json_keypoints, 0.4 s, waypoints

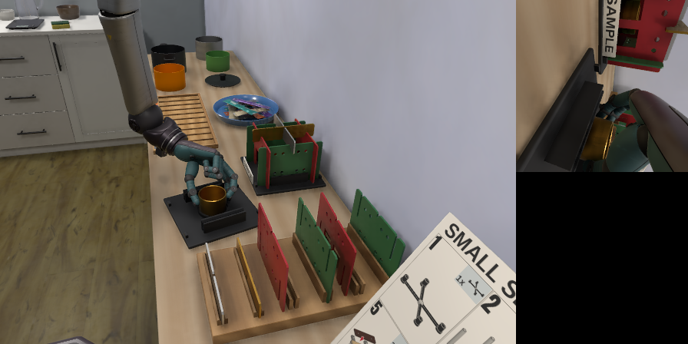R 508 55 40, 0 -81 -58, 100 0 0, 56, tips 14 9 124, 24 80 125, 6 79 125, -10 43 56, -22 42 51. Camera 365 -628 553, 28 79 -54, 95 -32 3
{"arm": {"points": [508.2, 152.2, 110.1, 470.5, 54.6, 40.2, 546.3, 54.8, 40.1], "thumb": [14.4, 8.6, 124.3], "index": [23.8, 79.5, 125.4], "middle": [5.9, 79.3, 125.3], "ring": [-10.0, 43.3, 55.7], "little": [-21.8, 41.8, 50.5]}}

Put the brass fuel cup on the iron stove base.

{"arm": {"points": [508.5, 151.9, 109.8, 462.0, 54.3, 40.0, 555.2, 54.6, 39.7], "thumb": [14.2, 1.6, 124.3], "index": [23.3, 90.3, 125.6], "middle": [5.9, 89.5, 125.3], "ring": [-10.0, 39.3, 59.7], "little": [-20.8, 39.8, 55.5]}}
